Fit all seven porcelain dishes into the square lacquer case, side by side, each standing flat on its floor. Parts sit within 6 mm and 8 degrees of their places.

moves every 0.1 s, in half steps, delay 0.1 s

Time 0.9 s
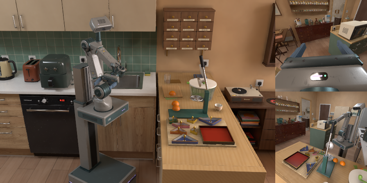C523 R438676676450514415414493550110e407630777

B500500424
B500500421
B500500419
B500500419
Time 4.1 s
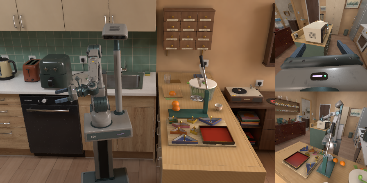C523 R376676634404514475474493596110e425630727

R501500497 B513500549
B515500555
R502500499 B516501561
B517501568
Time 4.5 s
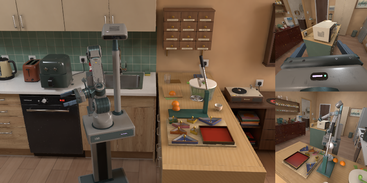C523 R389676622408514462461493592110e425630722

B518501573
B520501576
B521501580
R502500499 B521502584
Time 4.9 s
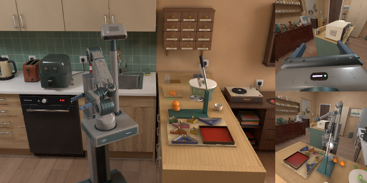C523 R413676608418514444443493582110e427630714

B522502587
B522502587
B522502586
B522502587
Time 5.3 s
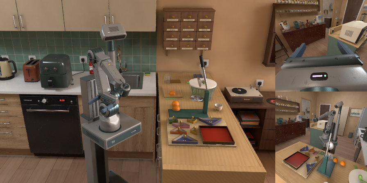C523 R443676598435514425424493565110e431630704

B522502586
B522502584
B521502581
B521502578
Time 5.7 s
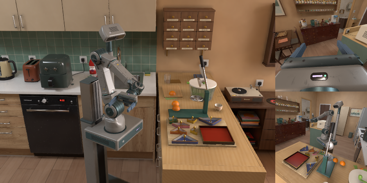C523 R476676597455514412410493544110e437630696

B519502574
B518502569
B517501563
B515501557
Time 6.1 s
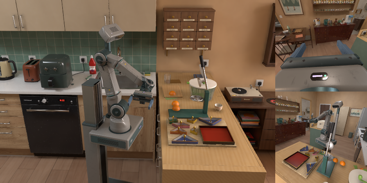C523 R503676602476514404403493524110e444630690

B513501551
R497500499 B512501546
B510501538
B508501530
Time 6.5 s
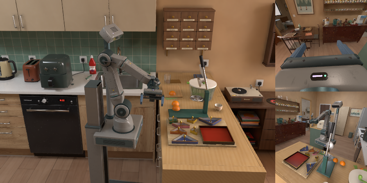C523 R521676608490514401401493509110e450630687

B506501523
B504501515
R499500498 B502501508
hold
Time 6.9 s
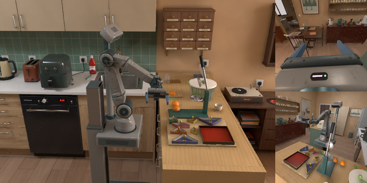C523 R528676612496514401400493503110e453630686

hold
hold
R506512508502510499460 B500500500
R511522519506522499460
